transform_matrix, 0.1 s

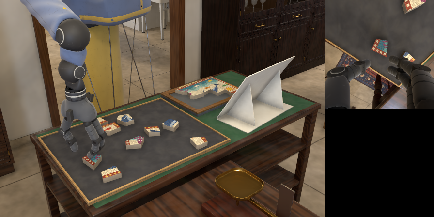R 672 -909 89, -1 0 -100, 97 22 -1, 45, tips 0 -35 177, 15 33 178, -15 33 178. Camera 1422 -1535 710, -51 73 -46, 82 57 -2
matrix: -0.222 0.975 -0.007 0.672 0.975 0.222 0.002 -0.909 0.004 -0.006 -1.000 0.089; gripper: 0.045; thumb: 0.000 -0.035 0.177; index: 0.015 0.033 0.178; middle: -0.015 0.033 0.178

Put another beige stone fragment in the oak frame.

matrix: -0.223 0.975 -0.007 0.671 0.975 0.223 0.001 -0.906 0.002 -0.006 -1.000 0.085; gripper: 0.044; thumb: 0.000 -0.033 0.177; index: 0.015 0.032 0.178
